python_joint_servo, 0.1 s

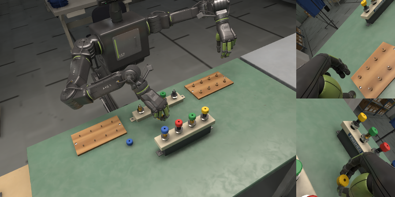R joints 76 36 -60 97 61 -81 31, 558 -123 49, -1 -1 -100, 92 39 -1, 20, tips 15 30 124, 24 65 125, 6 64 125, -10 40 61, -21 39 55. L joints 101 69 -75 103 91 -78 15, 489 312 150, 0 0 -100, -93 36 0, 37, tips 16 -21 124, 23 -73 126, 6 -73 125, -10 -40 66, -21 -39 59. Torso joints 274. Base. Camera 1113 -468 743, -65 35 -67, 55 83 -10
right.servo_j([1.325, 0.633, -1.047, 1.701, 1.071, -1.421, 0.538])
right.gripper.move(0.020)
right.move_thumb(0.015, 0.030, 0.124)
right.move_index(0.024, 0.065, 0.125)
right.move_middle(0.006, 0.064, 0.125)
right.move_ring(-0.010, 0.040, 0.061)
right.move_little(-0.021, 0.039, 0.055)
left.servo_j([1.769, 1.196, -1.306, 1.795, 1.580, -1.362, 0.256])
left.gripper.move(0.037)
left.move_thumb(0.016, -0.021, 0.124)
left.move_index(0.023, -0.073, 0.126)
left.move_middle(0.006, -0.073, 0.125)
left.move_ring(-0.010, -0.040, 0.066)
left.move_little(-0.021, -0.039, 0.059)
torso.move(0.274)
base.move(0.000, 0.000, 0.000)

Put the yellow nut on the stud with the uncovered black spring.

right.servo_j([1.404, 0.577, -1.034, 1.702, 1.122, -1.493, 0.551])
right.gripper.move(0.005)
right.move_thumb(0.017, 0.042, 0.120)
right.move_index(0.023, 0.058, 0.124)
right.move_middle(0.006, 0.060, 0.123)
right.move_ring(-0.010, 0.040, 0.060)
right.move_little(-0.021, 0.039, 0.054)
left.servo_j([1.768, 1.197, -1.307, 1.797, 1.580, -1.360, 0.256])
left.move_thumb(0.015, -0.021, 0.124)
left.move_index(0.024, -0.073, 0.126)
